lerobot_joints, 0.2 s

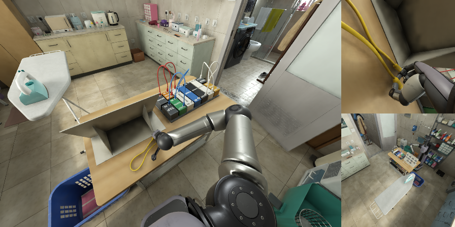R joints 88 56 61 128 24 68 -104, 446 -138 767, 10 -25 -96, 97 22 4, 3, tips 14 27 90, 16 47 92, 5 38 54, -8 35 48. Torso joints 705. Base. Head -28 48. Camera 120 -39 1376, 59 -31 -74, -47 -88 0
{"j1.pos": 88.5, "j2.pos": 56.4, "j3.pos": 61.3, "j4.pos": 127.8, "j5.pos": 24.5, "j6.pos": 67.5, "j7.pos": -103.7, "grip.pos": 3, "thumb_x.pos": 14.3, "thumb_y.pos": 27.0, "thumb_z.pos": 89.6, "index_x.pos": 15.9, "index_y.pos": 47.0, "index_z.pos": 91.7, "middle_x.pos": 5.4, "middle_y.pos": 37.5, "middle_z.pos": 53.6, "ring_x.pos": -8.3, "ring_y.pos": 34.8, "ring_z.pos": 48.3, "t1.pos": 704.5, "forward.pos": 0.0, "left.pos": 0.0, "turn_left.pos": 0.0, "pan.pos": -28.0, "tilt.pos": 47.9}

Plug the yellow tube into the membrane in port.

{"j1.pos": 93.8, "j2.pos": 59.4, "j3.pos": 63.2, "j4.pos": 129.2, "j5.pos": 35.6, "j6.pos": 65.9, "j7.pos": -108.8, "grip.pos": 0, "thumb_x.pos": 16.4, "thumb_y.pos": 44.1, "thumb_z.pos": 80.9, "index_x.pos": 18.8, "index_y.pos": 30.0, "index_z.pos": 80.7, "middle_x.pos": 5.3, "middle_y.pos": 37.4, "middle_z.pos": 53.6, "ring_x.pos": -8.3, "ring_y.pos": 35.7, "ring_z.pos": 47.4, "t1.pos": 704.5, "forward.pos": 0.0, "left.pos": 0.0, "turn_left.pos": 0.0, "pan.pos": -27.9, "tilt.pos": 47.9}
